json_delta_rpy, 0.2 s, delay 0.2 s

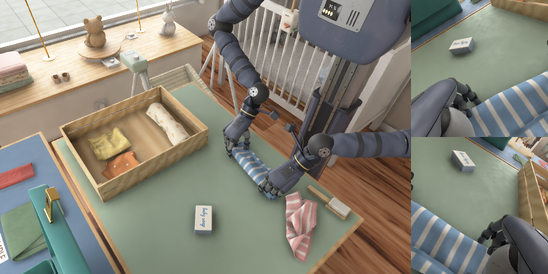R 322 -98 819, -3 16 -99, 99 -11 -5, 34, tips 15 12 124, 15 79 125, 6 44 74, -10 40 66, -22 39 60. L 344 73 818, -7 -20 -98, -99 12 5, 35, tips 15 -12 124, 15 -80 125, 6 -44 74, -10 -40 67, -22 -39 59. Base. Camera 872 329 1604, -46 -51 -72, -76 65 3

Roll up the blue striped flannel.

{"right": {"position": {"x": -1.9, "y": 0.3, "z": 0.1}, "grip": 0.26, "thumb": {"thumb_x": 0.0, "thumb_y": 1.9, "thumb_z": 0.0}, "index": {"index_x": 0.0, "index_y": -3.3, "index_z": 0.0}}, "left": {"grip": 0.27, "thumb": {"thumb_x": -0.1, "thumb_y": -2.0, "thumb_z": 0.0}, "index": {"index_x": 0.0, "index_y": 3.1, "index_z": 0.0}}}
